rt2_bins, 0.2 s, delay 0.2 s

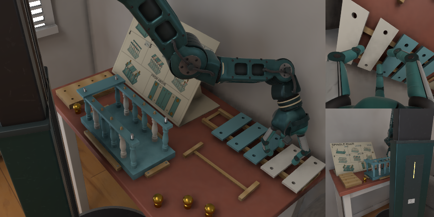R 538 -95 44, 0 1 -100, -39 92 1, 56, tips 0 -50 153, 25 15 153, -26 15 153. Base. Camera 5 -696 763, 22 75 -62, 96 -27 1

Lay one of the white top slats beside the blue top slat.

0 128 128 123 128 128 128 158 128 128 128 128 128 128 128 128 128 128 128 128
